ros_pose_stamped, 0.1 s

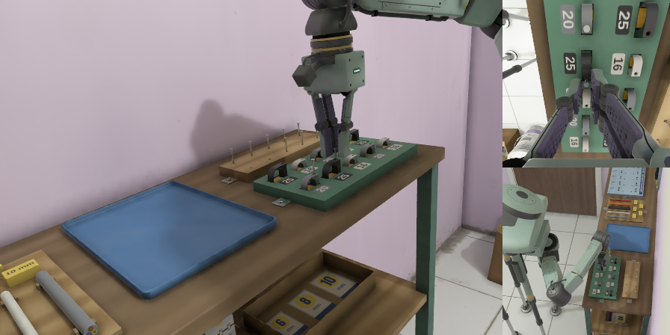R 532 -2 63, 0 0 -100, 100 1 0, 12. Base. Camera 150 525 268, 71 -62 -33, -68 -72 -13
pose: {position: {x: 0.5319, y: -0.0022, z: 0.0635}, orientation: {x: -0.704, y: -0.710, z: -0.001, w: 0.002}}
gripper: {position: 0.0121}
base: {forward: 0.0000, left: 0.0000, turn_left: 0.000}

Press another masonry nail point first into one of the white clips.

pose: {position: {x: 0.5320, y: -0.0021, z: 0.0636}, orientation: {x: -0.704, y: -0.710, z: 0.000, w: 0.002}}
gripper: {position: 0.0200}
base: {forward: -0.0001, left: -0.0001, turn_left: 0.000}
